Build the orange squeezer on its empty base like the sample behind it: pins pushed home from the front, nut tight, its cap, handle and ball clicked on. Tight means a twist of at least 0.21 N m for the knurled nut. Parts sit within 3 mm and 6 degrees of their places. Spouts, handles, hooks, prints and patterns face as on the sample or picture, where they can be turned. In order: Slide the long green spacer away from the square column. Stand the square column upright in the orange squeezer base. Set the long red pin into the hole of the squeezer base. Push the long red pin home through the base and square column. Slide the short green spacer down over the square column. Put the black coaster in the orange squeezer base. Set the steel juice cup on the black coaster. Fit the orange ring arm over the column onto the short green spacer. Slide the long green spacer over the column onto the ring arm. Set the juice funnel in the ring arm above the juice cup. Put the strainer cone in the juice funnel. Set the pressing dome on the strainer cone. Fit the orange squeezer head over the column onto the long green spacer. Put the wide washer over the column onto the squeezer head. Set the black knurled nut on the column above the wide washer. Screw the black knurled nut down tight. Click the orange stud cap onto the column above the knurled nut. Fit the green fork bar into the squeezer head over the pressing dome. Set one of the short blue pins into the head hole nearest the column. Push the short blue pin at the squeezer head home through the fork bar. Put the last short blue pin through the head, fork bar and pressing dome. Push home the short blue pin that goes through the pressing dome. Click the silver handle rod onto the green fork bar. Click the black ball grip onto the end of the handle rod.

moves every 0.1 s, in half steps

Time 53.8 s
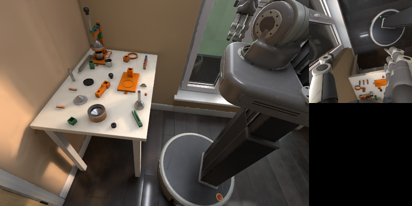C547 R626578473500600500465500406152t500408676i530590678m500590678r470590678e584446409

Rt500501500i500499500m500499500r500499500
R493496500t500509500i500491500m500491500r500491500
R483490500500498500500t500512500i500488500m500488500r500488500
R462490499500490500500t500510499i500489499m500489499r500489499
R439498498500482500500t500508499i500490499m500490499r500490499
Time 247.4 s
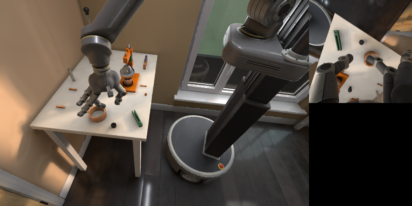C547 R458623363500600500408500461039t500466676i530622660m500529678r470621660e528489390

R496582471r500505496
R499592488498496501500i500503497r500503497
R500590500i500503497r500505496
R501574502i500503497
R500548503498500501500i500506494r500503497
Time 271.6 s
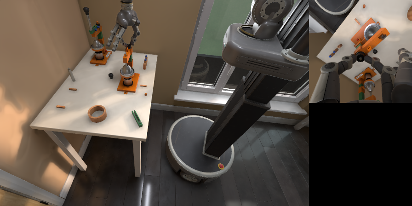C547 R470600462500600500414500448020t500477675i530610668m500521677r470611668e544468443

R500504503500604500500
R501504502500602500500
R501504502500602500500
R501504502500604500500
R501504502500604500500
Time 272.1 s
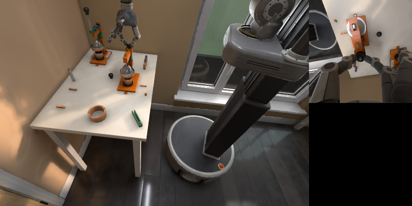C547 R470600462500600500409500542020t500477675i530610668m500520677r470610668e540468433

R501504502499602498500
R502504503499602498500
R502504503500604500500
R503504500500604500500
R503504500500602500500
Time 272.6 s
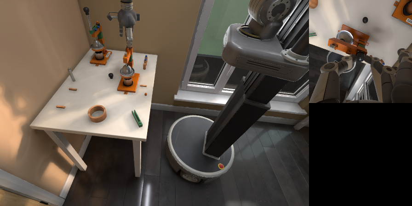C547 R470600462500600499484500599020t500477675i530609668m500520677r470610668e537470423

R501504502502602499500
R501502502502602499500
R501504502500604500500
R501504502500604500500
R501502502500602500500
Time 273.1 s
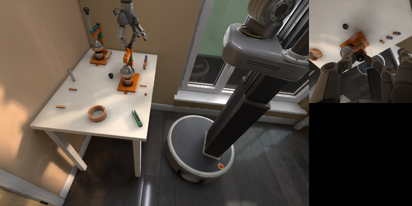C547 R470600462500600500573500568020t500477675i530609668m500520677r470610668e533474412

R500504500500602500500
R500504500500604500500
R500502500500602500500e483532453
R500502500500596500500
R500502500500560500500
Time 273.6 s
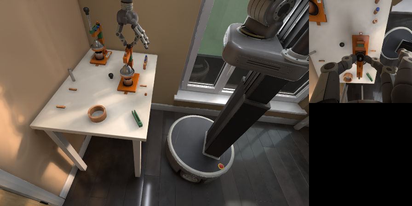C547 R470600462499600500599500484020t500477675i530609668m500520677r470610668e530481401

hold
hold
hold
R500498500t500503499m500496499
R500494500500494500500t500501500m500498500
R500490500500458500500t500499500m500501500
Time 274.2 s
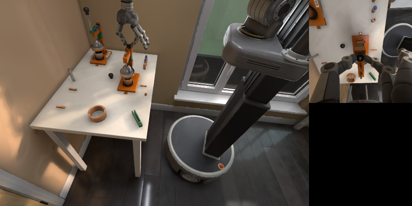C547 R470599462499600500599501483020t500477675i530609668m500520677r470610668e530481400

R500488500500418500500t500499500
R500492503500402500500i500502499m500501500r500502499
R501498502500400500500i500508494m500501500r500508494
R500500500500398500500i500511492m500501500r500511492
R499498498500398500500t500499500i500511492r500510492
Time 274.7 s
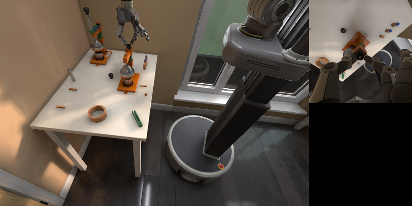C547 R470598462500600500575500566022t500476675i530616664m500521677r470617663e533474410

R500498500500400500500i500507494m500501501r500507494
R500500500500400500500i500504497r500504497
R500500500500400500500i500503497r500503498
R500500500500400500500i500503497
R500500500500400500500i500504496
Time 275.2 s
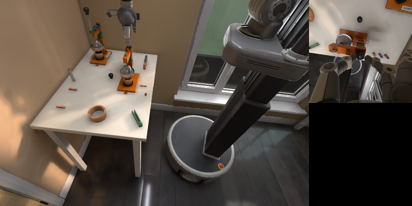C547 R470598462500600500487500599024t500475675i530621660m500522678r470625657e537469421

R503500500500400500500i500505496
R502500499500400500500i500503497
R500498500499400498500i500503497
R500500500499400498500
R501500502500398500500
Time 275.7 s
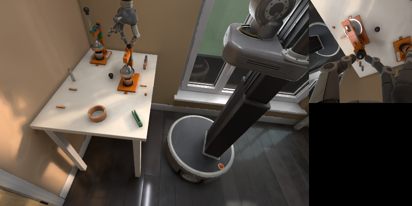C547 R470598462500600500411500545024t500475675i530624657m500522678r470625657e541467431

R501500502500398500500
R500500500500400500500
R500500500500400500500
R500500500500400500500
R500500500499400498500
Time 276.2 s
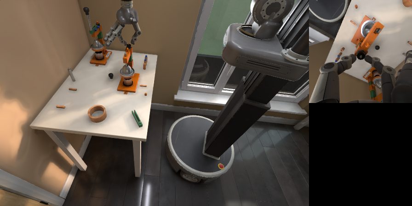C547 R470598462500600501413500451024t500475675i530625657m500522678r470625657e544466440

R500500500499400498500
R500500500500400500500
R500500500500400500500
R500500500500400500500
R500500500500400500500
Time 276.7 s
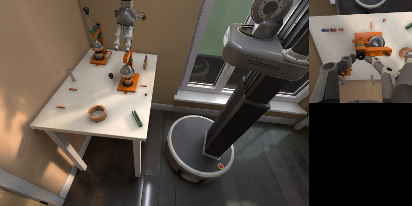C547 R470598462500600500491500400024t500475675i530625657m500522678r470625657e547468450

R500500500500398500500
R500500500500398500500
R500500500499400498500
R500500500499408498500
R500500500498442501500
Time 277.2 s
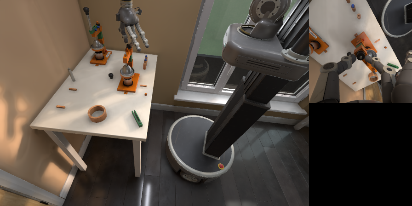C547 R470598462500600500577500436024t500475675i530625657m500522678r470625657e550471458

hold
hold
hold
R500508500t500502501m500498500
R501514502t500502499i500499501m500495498r500499501
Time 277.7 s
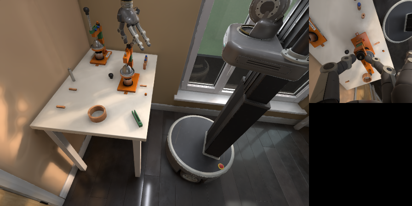C547 R470598462500600500582500442023t500475676i530625657m500522678r470625657e550471459

R500514500t500502500i500501500m500498500r500500499
R498510501500506500500t500503499i500499501m500495498r500499500
R498506501500542500500t500504499i500495504m500493498r500498502
R498506501502582499500r500498501
R498506501502600499500i500497502r500499501
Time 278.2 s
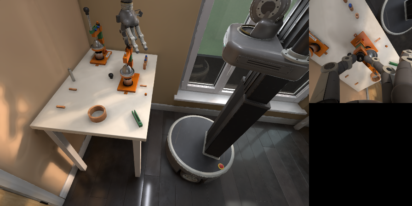C547 R470600462500600500559500420019t500477675i530617663m500520677r470620661e548471456

R500506500500604500500i500501499r500498501
R501506502500604500500i500503498r500495504e487490462
R500506503500602500500r500496503
R500506503502602499500i500503497r500495503
R501506502502604499500
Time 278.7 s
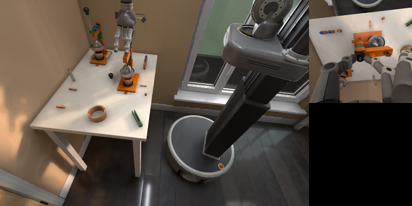C547 R470600462500600500467500406019t500477675i530616665m500520677r470614665e545469447

R501506502500604500500r500497502
R500504503500602500500
R501504504500602500500
R502506503500604500500
R502506503502604499500
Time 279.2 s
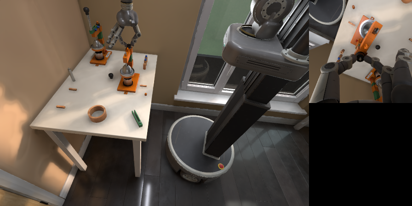C547 R470600462499600500403499475019t500477675i530612668m500520677r470611667e542468438

R501504502500602497500
R501504502500602500500
R502506503500604500500
R502504503500604500500
R501504502500602500500
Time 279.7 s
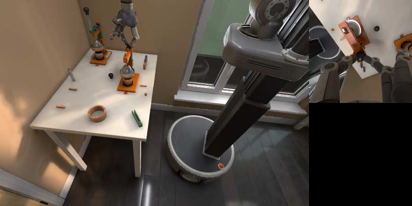C547 R470600462499600500425500567019t500477675i530611668m500519677r470611667e539468429

R503506500499602498500
R503504500499604498500
R501504502502604499500
R501506502502602499500
R501504502500602500500
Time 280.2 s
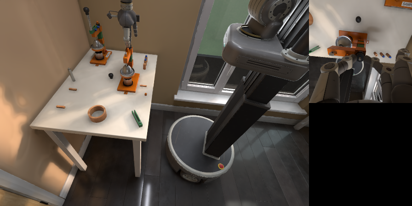C547 R470600462500600500504500600019t500477676i530611668m500519677r470611667e535471418

R503504500500604500500
R502504499500604500500
R500504500500602500500
R500504500500602500500e484530455
R499504498500604500500
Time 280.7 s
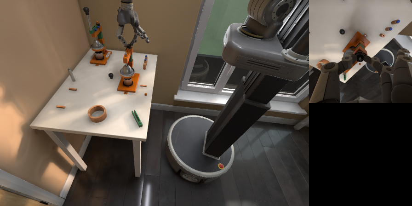C547 R470600462500600500590500545019t500477675i530611668m500519677r470611667e532477407

R499504498500604500500
R499504498500596500500
R497504500500558500500
R497504500500520500500
hold
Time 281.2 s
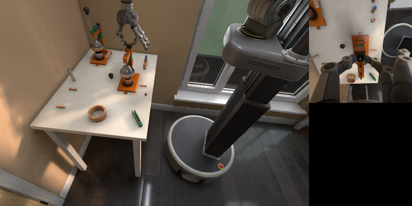C547 R470600462500600500598500481019t500477675i530611668m500519677r470611667e529482400

hold
R500498500t500503499i500505497m500496499
R500494500500494500500t500501500i500502499m500499500
R500490500500458500500t500499500i500499500m500501500
R500488500500418500500i500498502
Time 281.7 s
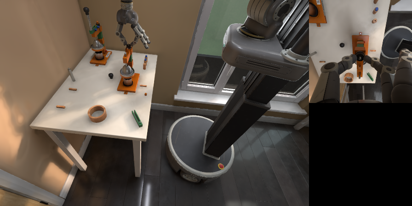C547 R470599462500600500600500495019t500477675i530613667m500519677r470611667e530481401

R500492503500402500500i500499501r500502499
R500498500500398500500i500507495m500502500r500507495
R500500500500398500500t500499500i500509493r500509493
R500498500500400500500m500502501r500509493
R500498500500400500500i500506495r500507494
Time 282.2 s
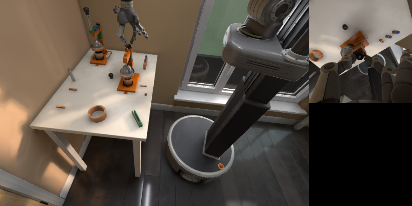C547 R470598462500600500561500579022t500476676i530620661m500522677r470620661e534473412

R500500500500400500500i500505496
R500500500500400500500
R500500500499398498500r500504496
R500500500499398498500i500502498
R501500502498400501500
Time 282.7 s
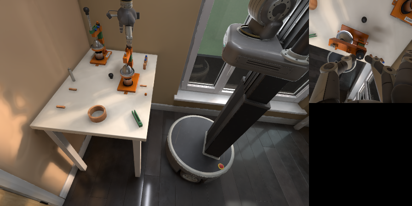C547 R470598462500600500477500597024t500476676i530623659m500523678r470621660e538469422

R503500500498400501500i500503497
R501498502500400500500
R500500500500400500500
R499500498500400500500
R500500500500400500500
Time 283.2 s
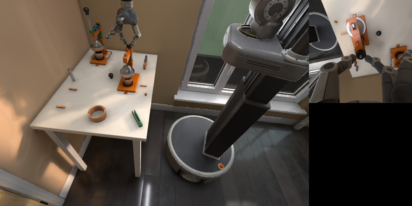C547 R470598462500600500404500527024t500476676i530622659m500523678r470622660e541467433

R501500502500400500500
R501500502500400500500
R500500500500400500500
R500500500500398500500
R500500500500398500500
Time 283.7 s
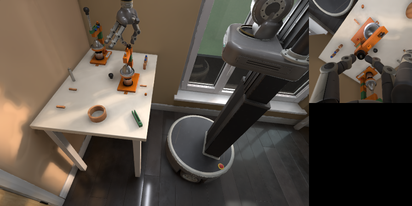C547 R470598462500600500418500443024t500476676i530622659m500523678r470622660e545467442

R500500500500400500500
R500500500500400500500
R500500500500400500500
R500500500500400500500e507506522
R500500500500400500500
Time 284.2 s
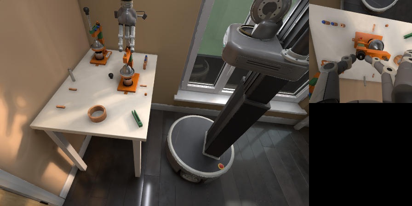C547 R470598462500600500501500400024t500476676i530622659m500523678r470622660e548468451

R500500500500400500500
R500500500500398500500
R500500500500406500500
R500500500500444500500
R500500500500482500500
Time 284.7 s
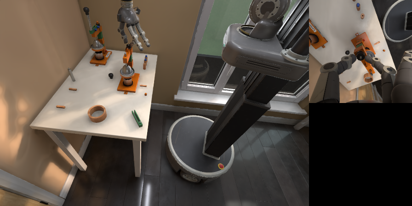C547 R470598462500600500581500441024t500476676i530622659m500523678r470622660e550471457

hold
hold
R500508500t500502500i500502498m500497500r500503497
R502514499m500495498r500502498
R502514499m500498500r500503497
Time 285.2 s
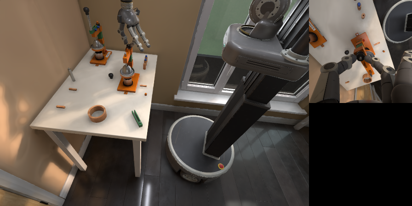C547 R470599462500600500581500442020t500477675i530622660m500520678r470621660e549471458

R500508500500506500500t500502500m500495499r500503497
R500506500500542500500t500504499i500500499m500494499r500501499
R500506500500582500500i500498501r500499501
R500506500500600500500i500498501m500494498r500498501
R498506501500604500500i500501500r500499501
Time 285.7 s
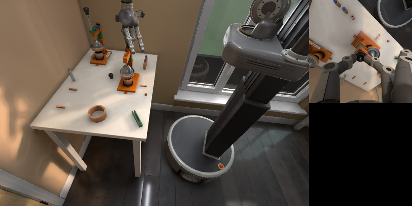C547 R470600462499600500543500410019t500478675i530615665m500520677r470619662e548470454

R498506501499604498500
R498506501499604498500i500503498r500496503
R501506502502602499500i500499501r500498501
R501506502502602499500
R501506502500604500500i500499501r500498501
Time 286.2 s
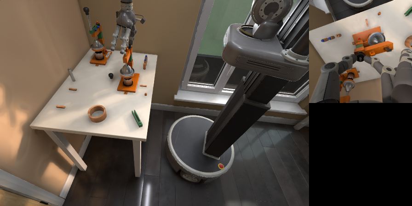C547 R470600462500600500449500414019t500478675i530616664m500520677r470616664e545468445

R500504503500604500500i500501499r500496503
R500504503500602500500
R501506502500602500500
R501504502500604500500
R501504502500604500500
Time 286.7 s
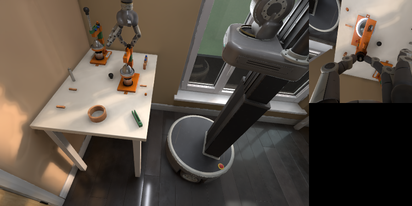C547 R470600462499600500400499494019t500478675i530614666m500520677r470612667e542468436

R501506502499602498500
R501504502499602498500
R501504502500604500500
R501504502502604499500
R503504500502604499500e482512456
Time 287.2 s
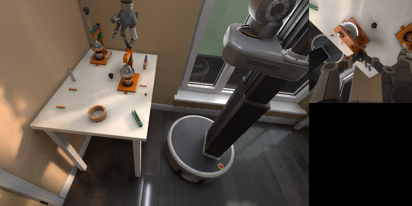C547 R470600462500600500440500580019t500478675i530614666m500520677r470612667e538469426

R503506500500602500500
R503504500500602500500
R502504503500604500500
R501506502500604500500
R503504500499602498500
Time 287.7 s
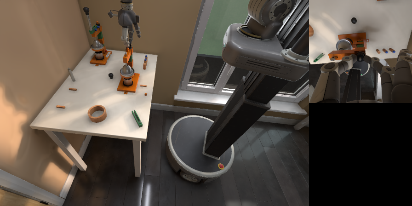C547 R470600462500600500532500595018t500477675i530614666m500519677r470612667e534472416

R502504499500602500500
R502506499500604500500
R502504499500604500500
R500504497500604500500e483532453
R500504497499604498500
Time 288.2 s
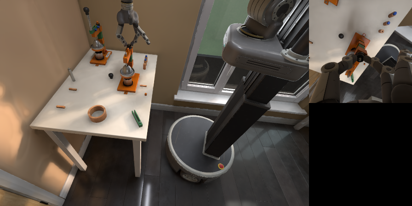C547 R470600463500600500597500526017t500478675i530614666m500519677r470612667e531478405

R499504496500596500500
R498504497500560500500
hold
R498504497
hold
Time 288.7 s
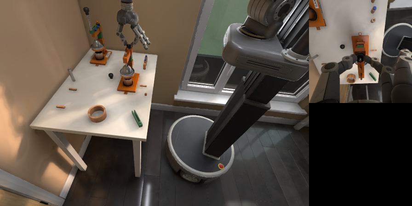C547 R470600463500600500598500481017t500478675i530614666m500519677r470612667e529483400

Rt500502499i500502498m500496499
R498500497t500501500i500501499m500499500
R498494497500494500500t500499500i500501500m500501500
R499490496500458500500
R500488497500418500500
